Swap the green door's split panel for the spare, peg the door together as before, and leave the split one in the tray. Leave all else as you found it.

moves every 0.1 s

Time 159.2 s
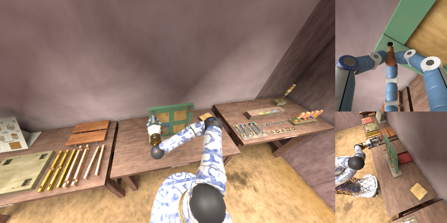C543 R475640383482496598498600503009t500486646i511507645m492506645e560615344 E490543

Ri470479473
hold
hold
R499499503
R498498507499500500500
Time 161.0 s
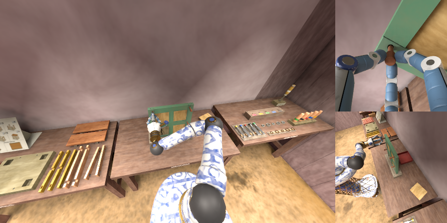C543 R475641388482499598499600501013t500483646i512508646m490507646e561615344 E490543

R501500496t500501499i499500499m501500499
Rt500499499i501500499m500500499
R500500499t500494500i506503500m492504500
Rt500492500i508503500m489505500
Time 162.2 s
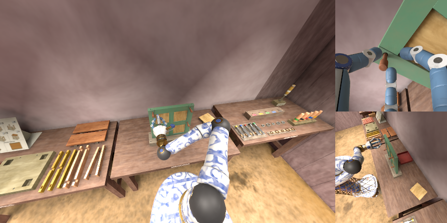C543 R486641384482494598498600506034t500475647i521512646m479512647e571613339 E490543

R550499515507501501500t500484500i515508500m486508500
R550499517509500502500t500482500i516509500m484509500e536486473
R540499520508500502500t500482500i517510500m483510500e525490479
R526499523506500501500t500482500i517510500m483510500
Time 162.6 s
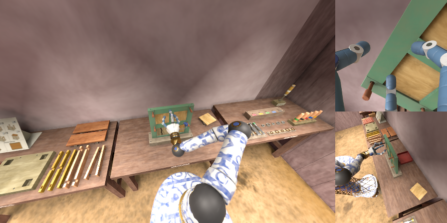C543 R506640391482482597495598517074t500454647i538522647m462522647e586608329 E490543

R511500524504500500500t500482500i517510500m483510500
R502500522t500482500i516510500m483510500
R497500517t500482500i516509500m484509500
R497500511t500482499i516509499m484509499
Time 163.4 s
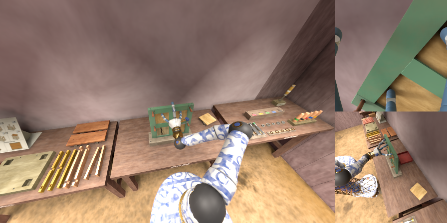C543 R508640402482479596495598521142t500418647i571541646m428541646e586608329 E490543

hold
R500498501
R499495503501500500500
R499492504m501500500
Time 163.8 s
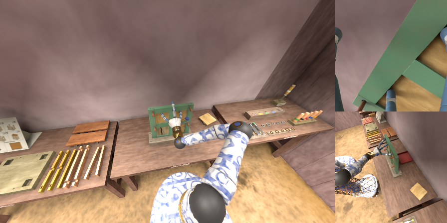C543 R508639403482478596495598521142t500418647i571541646m428541646e586607329 E490543

R499490503501500501500
R499489502
R499487501i499496501m502497502
R500485501i498494502m503494503
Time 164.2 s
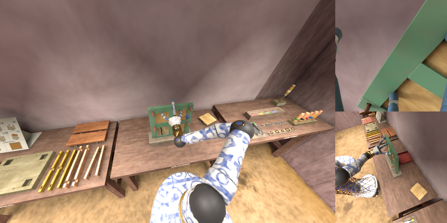C543 R508635403482479596495598521142t500418647i572547645m427549644e586605328 E490543

R500483500501500500500i497493503m504493504
R499487500i497492503m504488504
R499492500501500500500i497491503m504486504
Ri496490504m504485504
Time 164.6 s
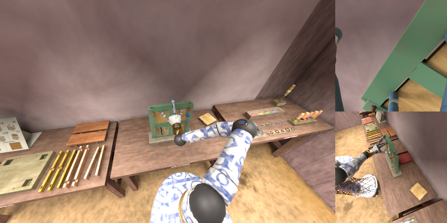C543 R508632403482479596496598520142t500418647i572547645m428547645e587602327 E490543

Ri496489504m505487504
R500497501i496488504m504487504
Ri496487504m504487504
Ri496487503m504487503
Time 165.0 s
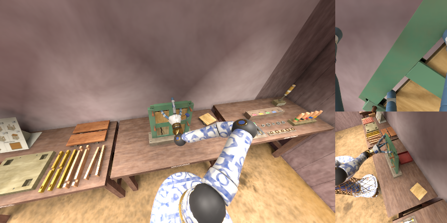C543 R508632403482479596495598520142t500418647i572543646m428542646e587602327 E490543

Ri496487503m505488503
hold
hold
Rm505492502
Rm505493502
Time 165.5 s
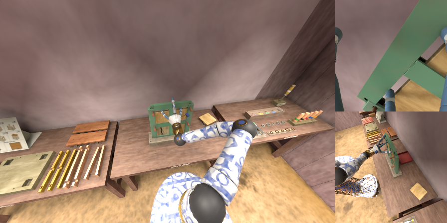C543 R508632403482479596495598520142t500418647i572540646m429538647e587602327 E490543

R500497500501500498500i495491502
R499496500501500496500m505494503
R498496500502500494500i495491503
R498496500502500493500m504496502
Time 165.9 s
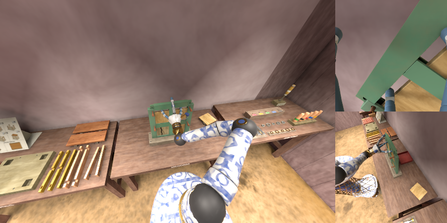C543 R507631403481479596501598522142t500418647i572541646m431537648e586600327 E490543

R498496500502500493500
R498496500502500494500m502499501
R498498500501500495500i496494502m500501500
Ri496495502m497505499
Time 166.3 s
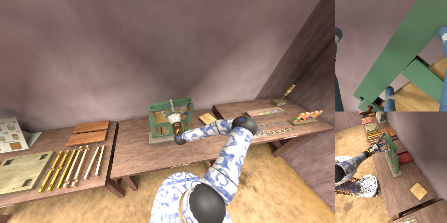C543 R507630403480479596508597523142t500418647i570537647m433536649e585597327 E490543

Ri496496502m497505498
Rm497504498
Ri497497502
R501501500500498502500i497498501
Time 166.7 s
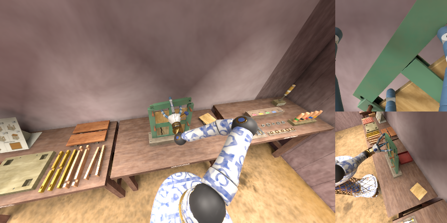C543 R507630403480479596508597523142t500418647i570538648m429540647e585597327 E490543

R502504499499496506500i498499501m500501500
R503505498499496507500t500506500i495499499m505498500
R502505498500498505500t500512500i492497499m510495500
R501505499502499502500t500511500m510494500
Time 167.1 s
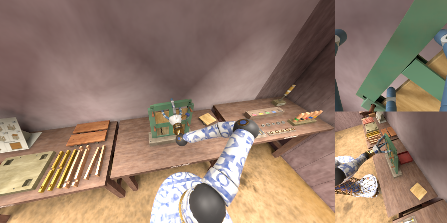C543 R507632402478477595499597523130t500427647i563536648m437537647e587600326 E490543

R500505499502500502500t500509499i492496499m509495499
R500505499502501502500t500507499i492495499m509495499e496508505
R500505499503501502500t500506500i491495500m509494500
R500505499503501501500t500506500i491495500m510494500
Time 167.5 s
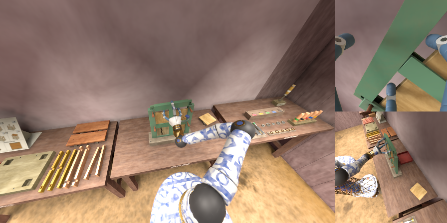C543 R508634402479473594496596527109t500435647i553530647m447530647e587604328 E490543

R501505499502501502500t500507500i490494500m511494500
R500505498502501502500t500507500i491495500m510494500
R500505498503501502500t500508500i490495500m510494500
R500505499503501502500t500508500i490494500m510494500
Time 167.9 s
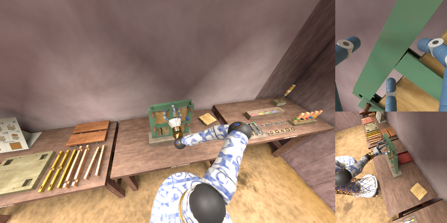C543 R508636401481469593494595530085t500444647i542524647m459523647e586609329 E490543

R500505500502501502500t500508500i490494500m510494500
R500504502502501501500t500508500i491495500m504498500
R499502505t500510500i495497500m504498500
R499500507t500512500i497498500m503499500
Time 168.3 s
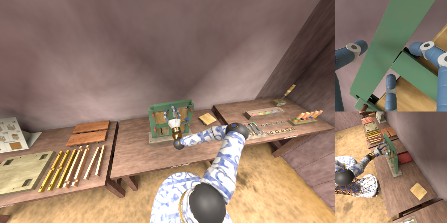C543 R508637402483467593493594532066t500455647i533519647m466520647e585612331 E490543

R499499507t500504500i494496499m506497499
R499500505t500512497i480489493m519489494
R499501503t500504500i495498500m504498500
Rt500508500i501501501m504497501
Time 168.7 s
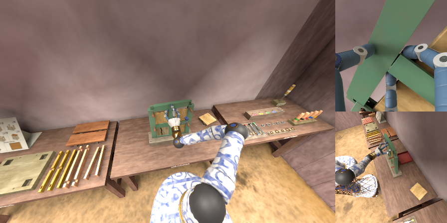C543 R507637405483467593493594532047t500464646i526514646m475514645e584612331 E490543

R499501500t500504500i494497499m504498500
R500502500t500517494i476486488m522487489
R500503501t500528487i462478475m535480476
Rt500530485i460479470m537480472
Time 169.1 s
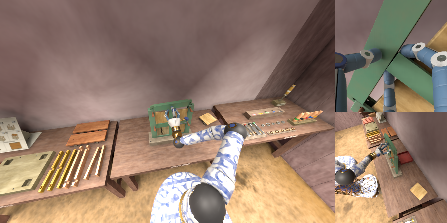C543 R507638405483467593493594533029t500482640i525507645m478507644e584613331 E490543

R499502500t500521489i461482471m536484474
R499501499t500507497i462487474
R499501499t500499502m535490476
R499502500
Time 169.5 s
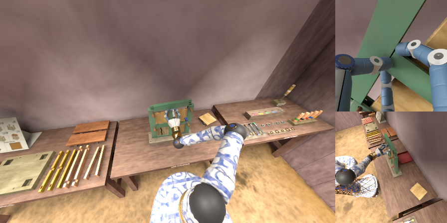C543 R507639405483467593493594532020t500493634i525501643m478502643e584614331 E490543

R499504500
R500505500i462491476
R500508500t500502501m535491477
R500510500t500503500i462494477m535493478
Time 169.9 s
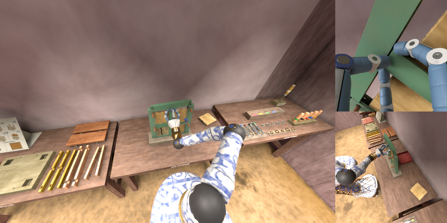C543 R507641405483466593493594533022t500490636i524499642m478499642e583615332 E490543

R500511500t500504498i463493478m533493479
R500510501t500502499i483495492m518497492
R500508501t500500499i500500501m500501500
R500504500t500499499i501501500m499501500
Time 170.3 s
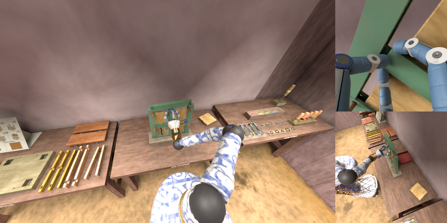C543 R507644405483466593493594533025t500488637i526497643m477498642e583617332 E490543

R500499499t500499499i501503500m499502500
R500496499t500499499m499502500
R501494499t500498501i501503500m498503500
R501493500t500488506i505510502m492509502
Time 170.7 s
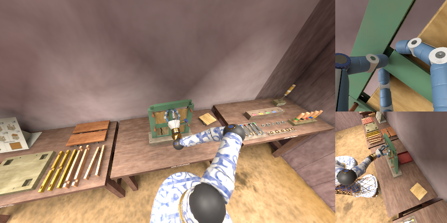C543 R507642404483467593493594532028t500487636i528500643m475501643e583616332 E490543

R500492500t500484508i505515503m494513503
R500491499t500483508i503513503m496513503
R500491498t500488505i500509502m499509502
R500494498t500493503i499505501m500505501
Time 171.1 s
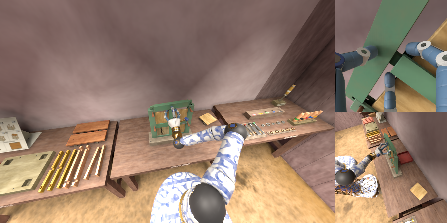C543 R507638404483467593493594532050t500468645i531515646m470515646e584614331 E490543

Rt500496502
Rm499502501
hold
Rt500501500m500501500
R500499501t500506500i495497500m506497500
R501500502t500512500i490495500m510494500
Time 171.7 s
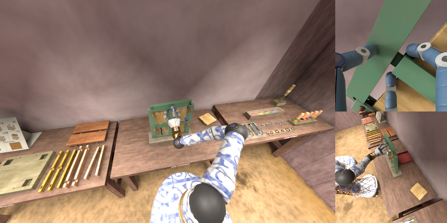C543 R507638404483467593493594532048t500469647i528516646m472516647e584613331 E490543

R501501502t500511500i490495500m510494500
Rt500504498i495497498m505497498
R500502500t500512493i482490490m518490490
R500502500t500522487i468483479m532483479
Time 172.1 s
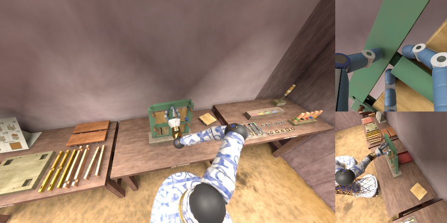C543 R508639404483467593493594533033t500479644i524511646m476510646e584614331 E490543

R500502501t500528483i461480471m538480471
R499502501t500521487i462482472m538482472
R499503500500500500500t500514494i464486474m537486473
R500502500t500502502i470492480m530492480
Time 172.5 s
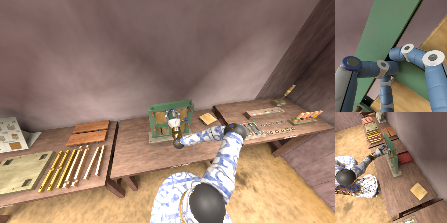C543 R507640405483466593493594533007t500504630i515497640m485497640e584615331 E490543

R500502500t500495507i474497487m526497486
R500502500t500490507i480500491m520500490
R500504500t500487508i487504496m513504495
R500506500t500486508i495508500m506508500
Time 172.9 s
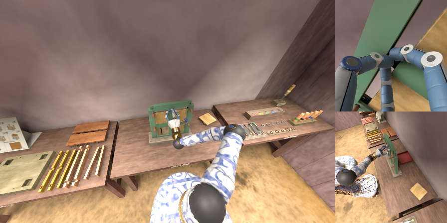C543 R508641405483466593493594533008t500493639i515499642m485500642e584616332 E490543

R500507500t500485508i507510506m494510506
R500507500t500487506i505510506m495509506
R500506500t500488504i508512505m492512505
Rt500484502i512515503m488515503
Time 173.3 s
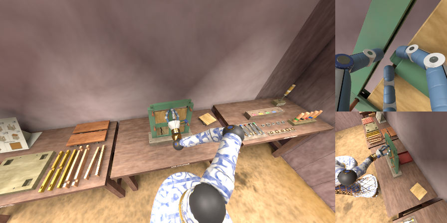C543 R507643405483466592493594534027t500477646i520506647m481507647e583618332 E490543

Rt500485501i517519501m483519501
Ri517520500m481520500
Rt500495500i516519500m482519500
Rt500499500i512516500m485515500
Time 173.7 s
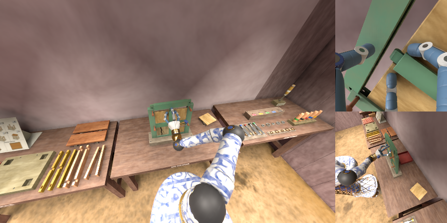C543 R507644404483466592493594533057t500465647i532518646m469519645e583618333 E490543

hold
hold
Ri506509502m493508502
Ri504508502m495506503
Ri503506502m497505503
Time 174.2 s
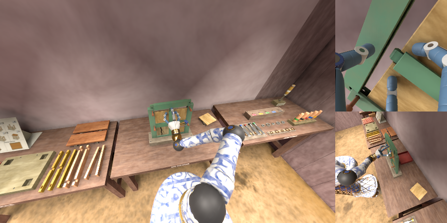C543 R508644404483467593493594533064t500465647i535522646m464523645e583618332 E490543

Ri502505502m498504503
Ri500504502m499503502
Ri499503502m499502502
Ri498503502m500502502
Ri498502502m501501502
Ri497502502m502501502
Ri496501501m503500501
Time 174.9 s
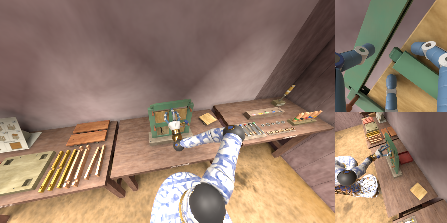C543 R508644403482467593493595532062t500465647i535521648m465521648e584618332 E490543

R499497507i495501501m504500501e496496503
R499494507i494500500m505499500
R499493507m505499500
R499492506i495499500m504499500
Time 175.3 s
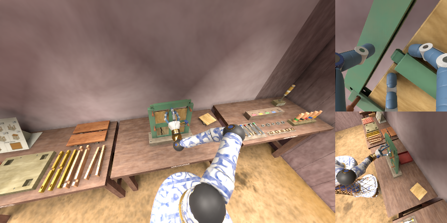C543 R508644403483468593493595532056t500465647i530520647m469519647e583617332 E490543

R499491505i497499500m503499500
R499491505m502499500
R500490504i500499500
R500490503i501499500
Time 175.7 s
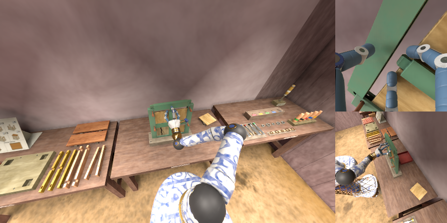C543 R508640404483467593493594532052t500465647i527518647m472518647e584615331 E490543

R500493501i502500500m499500500
Ri502499500m498500500
Ri502500500
hold
Rt500501500i499499500m501499500
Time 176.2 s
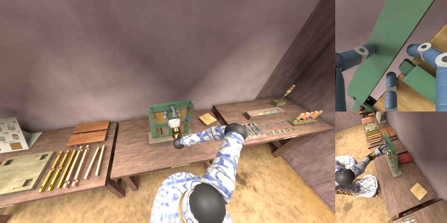C543 R508639404483466593493594533054t500465647i530518647m470518647e584614331 E490543

R501500498t500507500i494496500m506496500
R501501497t500513500i489493500m511493500
R501502497t500513500i489493500m511493500
R501503499t500513499i489493499m512493499
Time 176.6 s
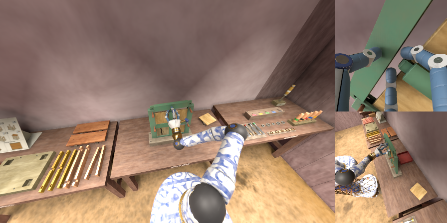C543 R508639403483466593493594533030t500477647i520512647m480511647e584614331 E490543

R500503501t500505498i494496497m507496497
R500502502t500516493i480489489m520489489
R500502502t500526485i469482477m531482476
R500503502t500531480i465480469m535480469
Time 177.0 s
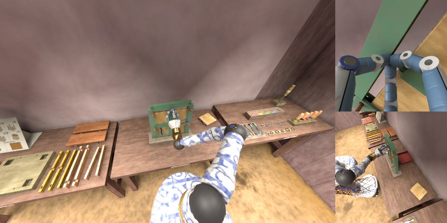C543 R508640403483466593493594533000t500492641i505502640m495502640e584615331 E490543

R499503502t500523484i473485475m527485475
R499504501t500517489i479489483m521489482
R499505501t500491505i509506507m491506507
R500507501t500490504i510506506m491505505
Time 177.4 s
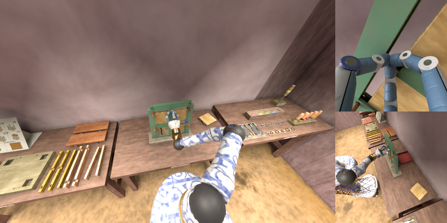C543 R508643404483466593493594533001t500490643i507503642m493503642e583616332 E490543

R500508501t500493503i507504504m493504504
R500508500500501500500t500495502i506503503m495503503
R500509500t500510495i487493493m513493493
R500509501t500523487i473487480m527487480
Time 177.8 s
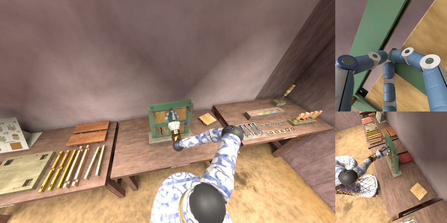C543 R508646404484466593493594533003t500489643i509500642m492500642e583619333 E490543

R500508501t500530479i465484468m534484468
Rt500521486i475490478m525490478
Rt500516490i482494486m518494486
R500504501t500509494i489499493m511499493
Rt500503498i496503499m504503499
R500501500t500497501i504508503m497508503
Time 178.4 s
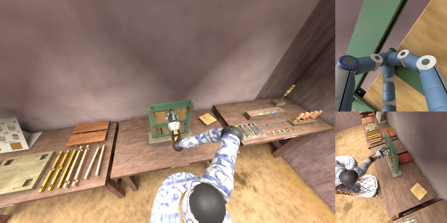C543 R508646404484465592493594534000t500489643i506498640m494498640e582620333 E490543

R500497499t500495502i507508504m493508504
R500493498499499500500t500492503i510510505m490510505
R500491496t500481504i519515506m480516506
R501490491t500471502i528519504m471519504
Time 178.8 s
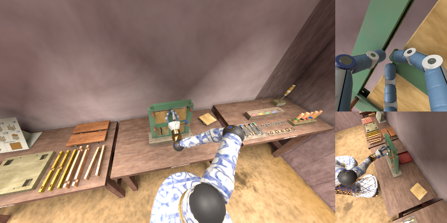C543 R508644403483466593493594533021t500479646i516508645m485508645e584618332 E490543

R502491486t500472500i527517501m473517501
R499492487497500499500i518511500
R494492491493500498500
R487491495489501497500t500498500m497502500
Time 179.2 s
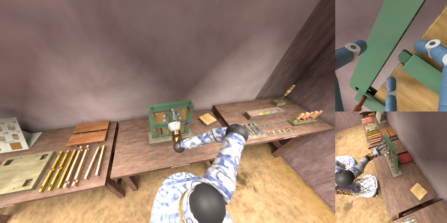C543 R507640398482471594494596528079t500452646i541524647m459524646e585614330 E490543

R481490497486501496500
R478490498484500495500t500501500e490471503
R478490498482500495500i499500500m501499500
R480491497484500496500
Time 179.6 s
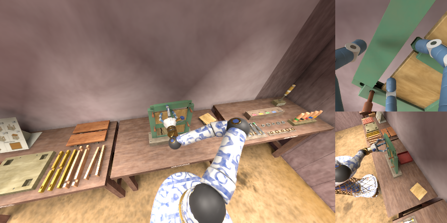C543 R498637397482495598501600505080t500452646i541524647m458524647e582602331 E490543

R484492497487500496500
R490495499492500497500
R496498500
R499500500499500500500
